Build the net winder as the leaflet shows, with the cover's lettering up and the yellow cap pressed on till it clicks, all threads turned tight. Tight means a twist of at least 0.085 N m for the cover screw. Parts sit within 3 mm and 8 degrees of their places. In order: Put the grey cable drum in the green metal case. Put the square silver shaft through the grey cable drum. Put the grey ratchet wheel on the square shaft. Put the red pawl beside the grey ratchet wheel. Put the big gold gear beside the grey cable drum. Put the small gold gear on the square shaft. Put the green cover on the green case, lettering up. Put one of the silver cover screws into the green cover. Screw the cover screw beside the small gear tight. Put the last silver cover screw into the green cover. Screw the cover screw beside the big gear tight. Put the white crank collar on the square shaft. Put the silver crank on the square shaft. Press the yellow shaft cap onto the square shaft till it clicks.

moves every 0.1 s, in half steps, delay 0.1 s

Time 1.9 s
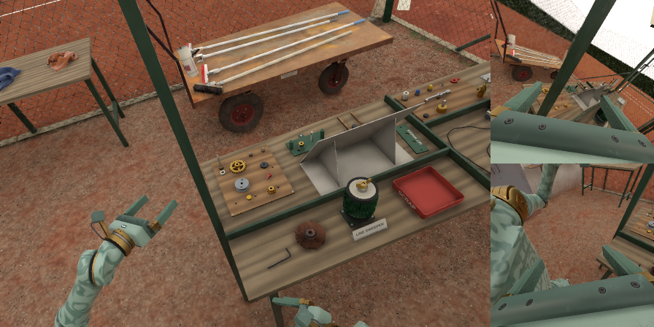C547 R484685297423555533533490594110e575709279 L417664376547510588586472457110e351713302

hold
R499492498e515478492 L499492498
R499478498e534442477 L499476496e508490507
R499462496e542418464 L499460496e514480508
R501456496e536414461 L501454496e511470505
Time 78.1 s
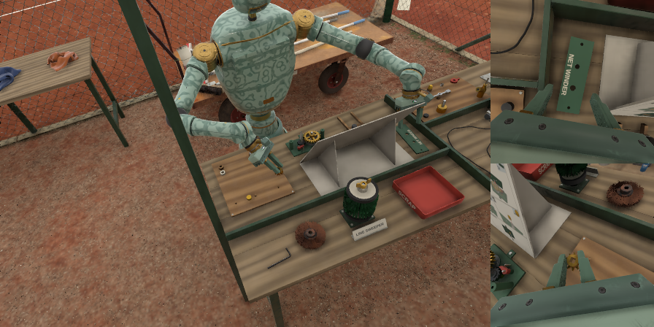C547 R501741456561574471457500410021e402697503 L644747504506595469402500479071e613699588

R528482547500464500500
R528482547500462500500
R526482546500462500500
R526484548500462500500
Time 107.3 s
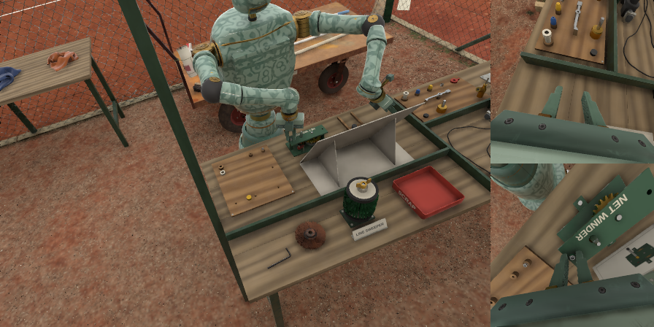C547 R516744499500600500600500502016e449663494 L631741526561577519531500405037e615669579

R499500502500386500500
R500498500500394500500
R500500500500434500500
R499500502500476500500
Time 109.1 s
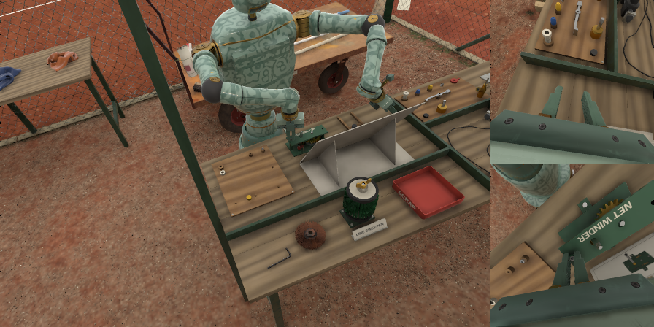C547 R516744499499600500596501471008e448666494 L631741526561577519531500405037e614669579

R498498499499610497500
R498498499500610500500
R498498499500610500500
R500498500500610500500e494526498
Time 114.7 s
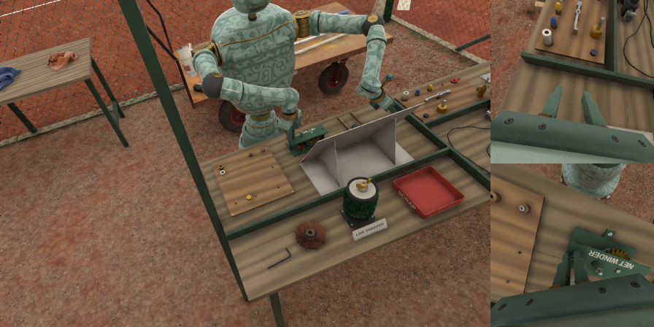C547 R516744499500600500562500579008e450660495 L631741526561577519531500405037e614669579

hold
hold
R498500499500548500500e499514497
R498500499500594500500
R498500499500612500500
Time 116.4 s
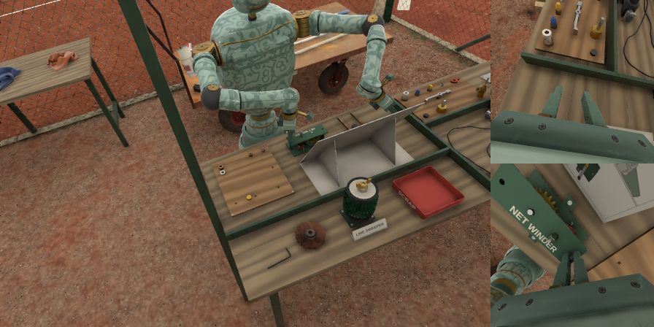C547 R516744499500600500464500407008e446673493 L631741526561577519531500405037e614669579

R500500500500614500500
R500500500500612500500
R501500498500612500500
R499500497500614500500
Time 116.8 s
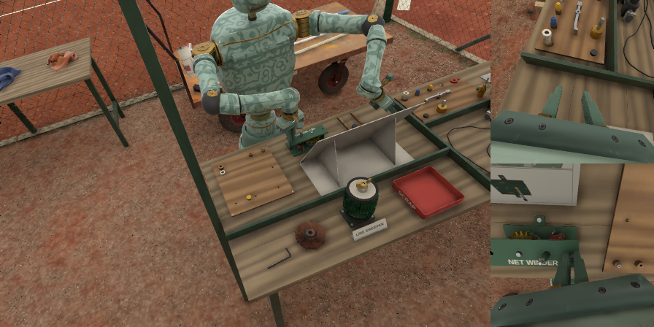C547 R516744499499600500407499463008e445679493 L631741526561577519531500405037e614669579

R499500497499614497500
R499500497498614499500
R499500497500614500500
R499500497500614500500
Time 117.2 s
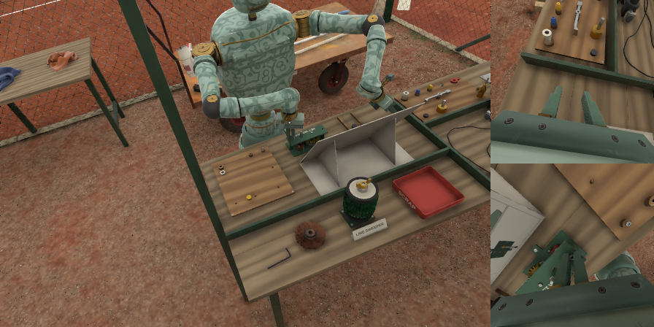C547 R516744499500600500406500535008e444683494 L631741526561577519531500405037e614669579

R499500497500614500500
R499500497500614500500
R499500497500606500510
R499498497500568500508
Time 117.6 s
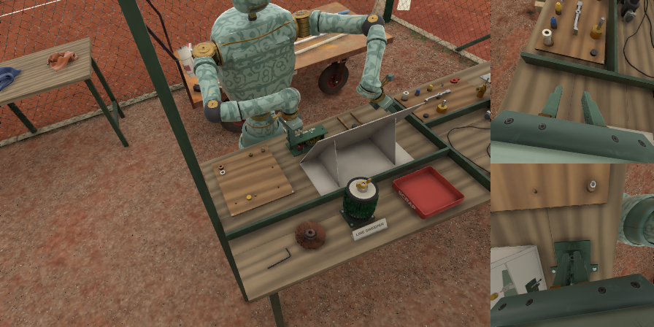C547 R516744499500600500471500596015e444690495 L631741526561577519531500405037e614669579

hold
hold
R498500504500492500500
R499500502498454499500
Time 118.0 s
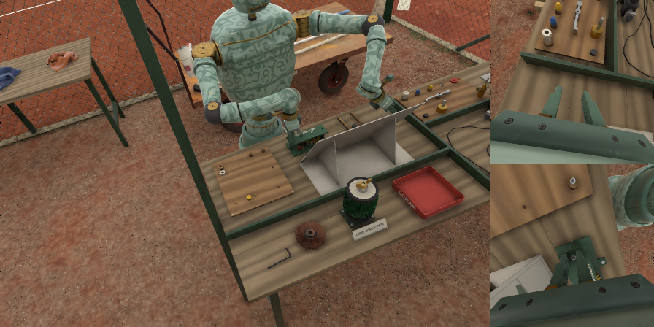C547 R516744499500600500481500598016e444691495 L631741526561577519531500405037e614669579

R499500502498412499500e500484496
R499498502500390500500
R499498502500386500500
R500498500500386500500
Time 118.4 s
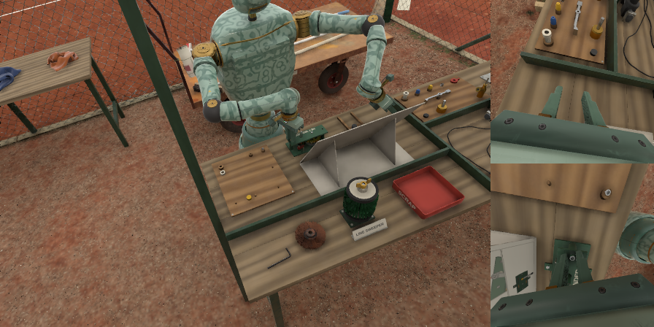C547 R516744499500600500420500560016e444686494 L631741526561577519531500405037e615669579

R500500500500386500500
R500498500500386500500
R499498502500386500500
R499498502498386499500
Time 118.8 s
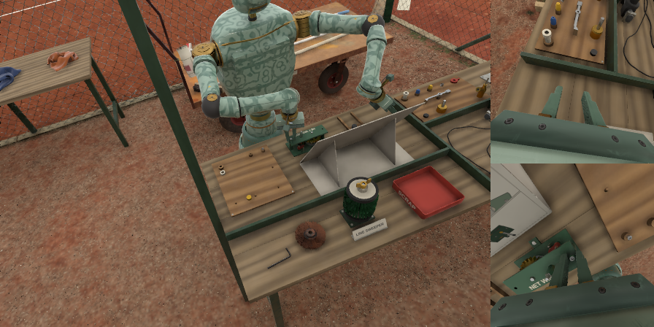C547 R516744499500600500400500491016e444681493 L631741526561577519531500405037e615669579

R499500502498386499500
R500500500500386500500
R500498500499388502500
R499498502500388500500
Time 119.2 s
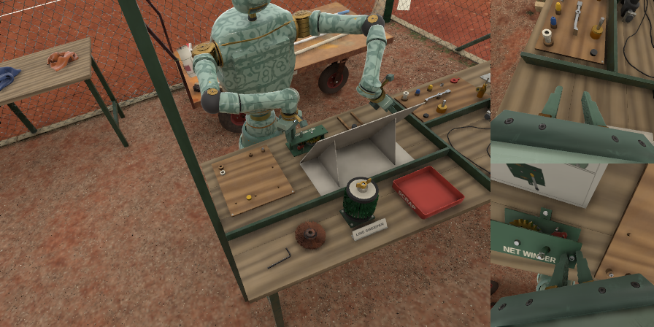C547 R516744499500600500448500415016e446674493 L631741526561577519531500405037e615669579

R499498502500386500500
R499498502500386500500
R499500502500386500500
R500500500500386500500
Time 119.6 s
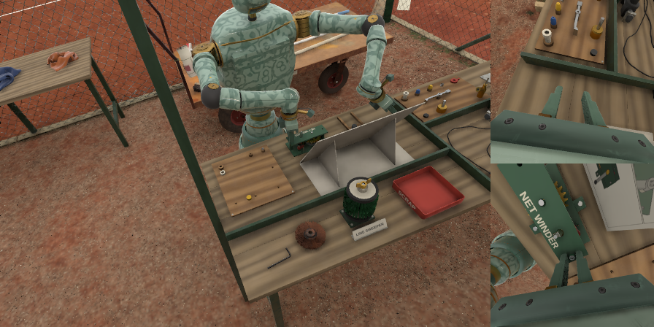C547 R516744499500600500519500402016e447670493 L631741526561577519531500405037e615669579

R500498500500386500500
R500498500500388500500
R499500502500388500500
R499498502500386500500
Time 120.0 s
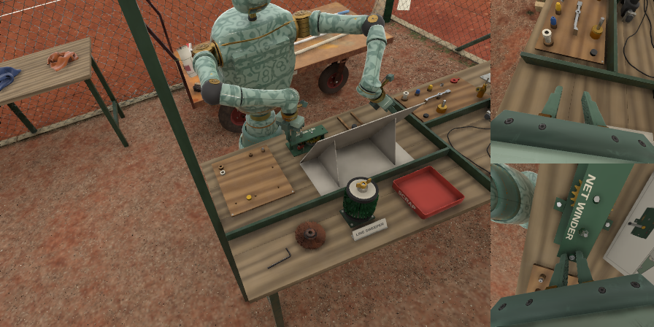C547 R516744499500600500590500457016e448665494 L631741526561577519531500405037e615669579

R499498502500386500500
R500498500500386500500
R500500500498386499500
R499500502497386501500
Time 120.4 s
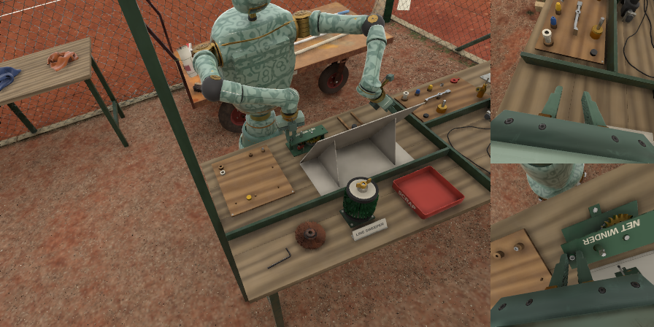C547 R516744499500600500596500528016e449663494 L631741526561577519531500405037e615669579

R499500502499394502500
R499498502502432501500
R500498500500474500500
hold
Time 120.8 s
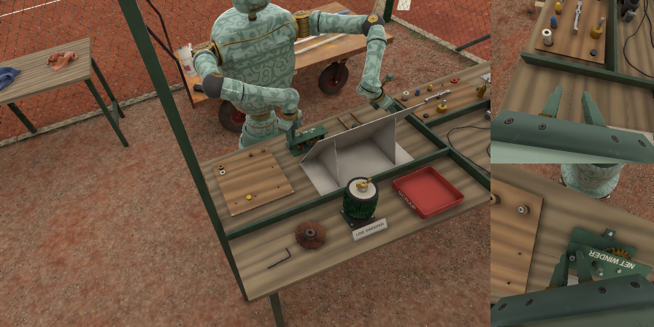C547 R516744499500600500562500579016e450660495 L631741526561577519531500405037e615669579

R499500502500502500484
hold
hold
hold
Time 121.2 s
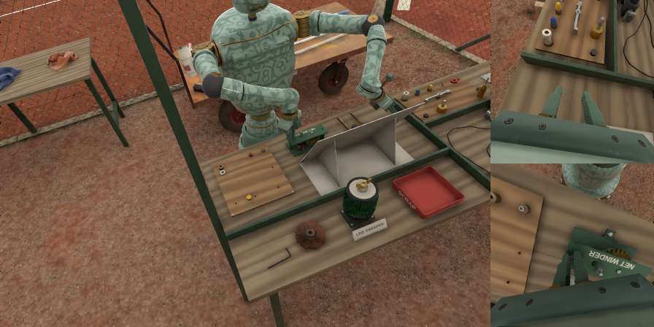C547 R516744499500600500562500578008e450660495 L631741526561577519531500405037e615669579

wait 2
R500498500500546500500
R500498500500592500500
R500498500500612500500e489518495
R500498500500612500500
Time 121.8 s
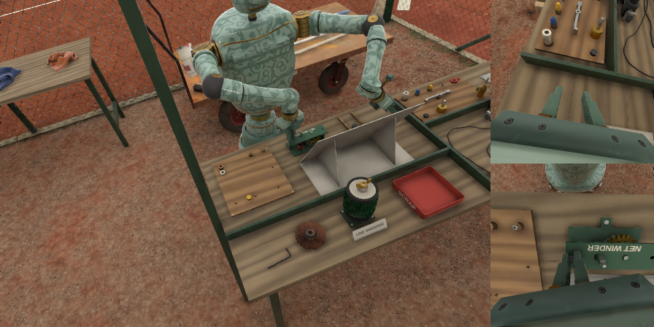C547 R516744499499600500593501536008e449662494 L631741526561577519531500405037e615669579

R500498500500614500500
R500498500499614497500
R500498500499614497500
R500498500500614500500
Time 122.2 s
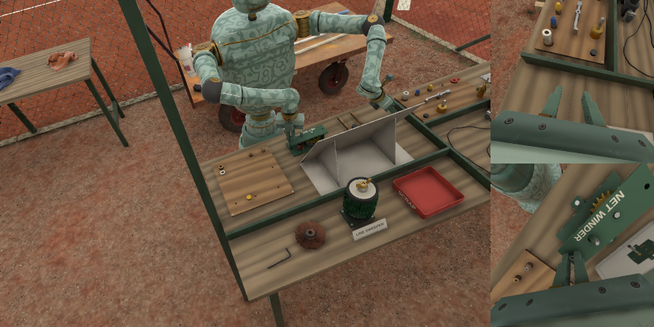C547 R516744499500600500589500455008e448666494 L631741526561577519531500405037e614669579

R500498500500614500500
R500498500500612500500
R500498500499612497500
R500498500499614497500
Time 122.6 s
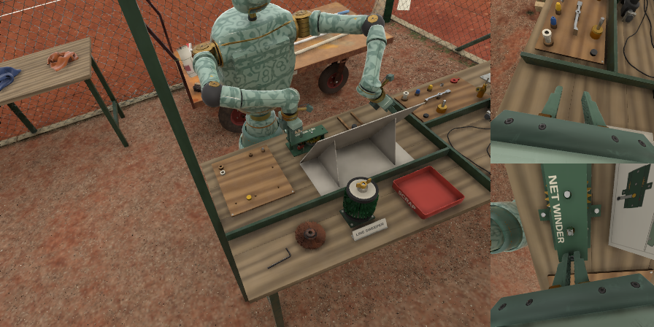C547 R516744499500600500527500404008e447669493 L631741526561577519531500405037e614669579

R500498500500614500500
R500498500500614500500
R500498500500614500500
R500498500501614498500
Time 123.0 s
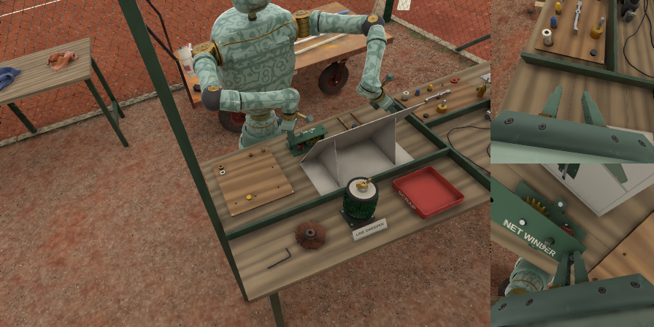C547 R516744499499600500455500410008e446673493 L631741526561577519531500405037e614669579

R500498500501614498500e489530500
R498498499500614500500
R498498499500614500500
R498498499500614500500
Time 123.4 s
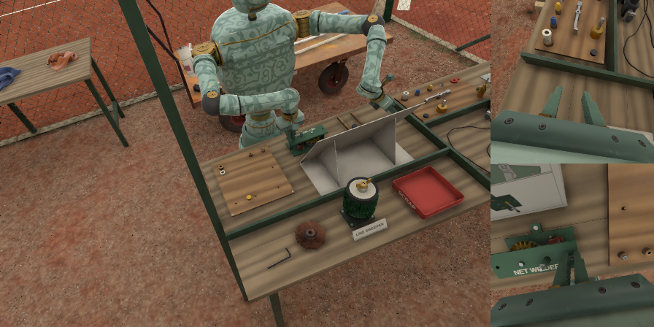C547 R516744499500600500404500473008e445678493 L631741526561577519531500405037e614669579

R499498497500612500500
R499498497500612500500
R499498497500614500500
R499498497500614500500
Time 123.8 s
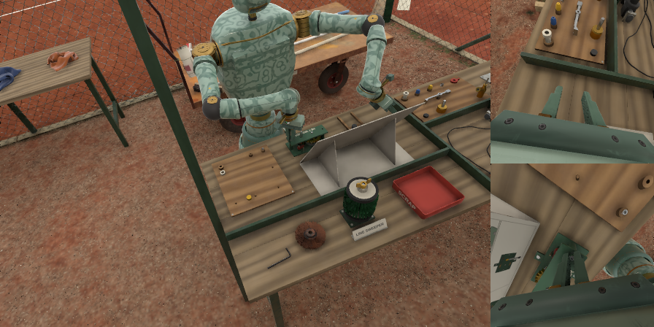C547 R516744499500600500415500553008e444684494 L631741526561577519531500405037e614669579

R499498497500614500500
R499498497500606500510
R499498497498568499508
hold
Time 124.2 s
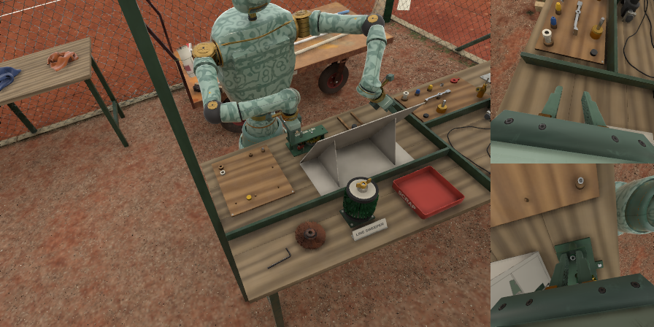C547 R516744499500600500477500597019e444690495 L631741526561577519531500405037e614669579

hold
R500500504500492500500
R499500502500454500500
R499500502500410500500
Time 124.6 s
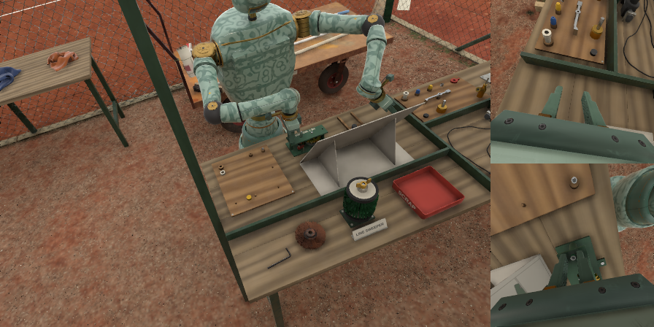C547 R516744499500600499476501597016e444691495 L631741526561577519531500405037e614669579

R499498502499390502500
R499498502499386502500e504474495
R500498500500386500500
R500498500500386500500
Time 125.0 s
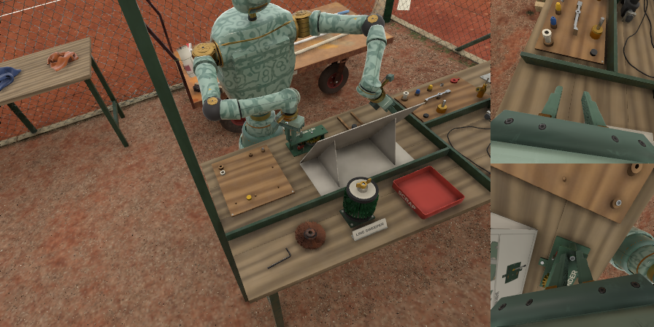C547 R516744499500600500409500541016e444684494 L631741526561577519531500405037e614669579

R499498502500386500500
R499498502500386500500
R499498502500388500500
R500500500500388500500
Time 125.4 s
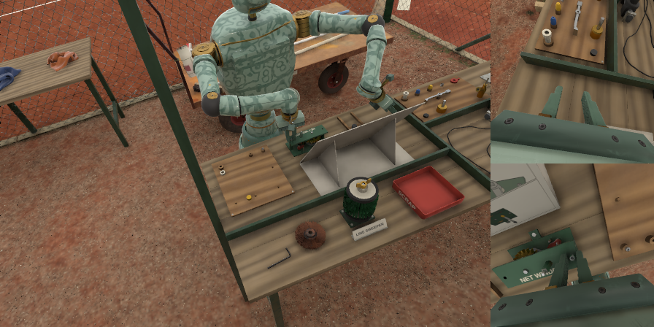C547 R516744499500600500405500470016e445679493 L631741526561577519531500405037e614669579

R499500502500386500500
R499498502498386499500
R499498502498386499500
R500498500499386502500
